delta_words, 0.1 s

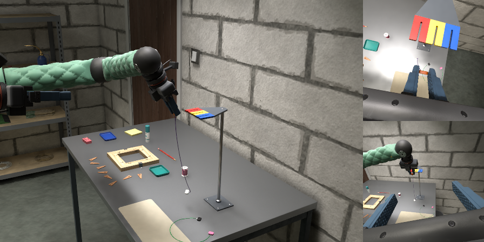R -309 255 901, 78 16 61, 62 -20 -75, 110. L -21 401 1236, 42 88 24, 50 0 -87, 18. Camera 1619, 0 33 94, 100 -1 0

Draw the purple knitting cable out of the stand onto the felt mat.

R right 1 near 1 tipaway 0 L left 2 down 7 near 45 tipnear 1 tipleft 1 close 18
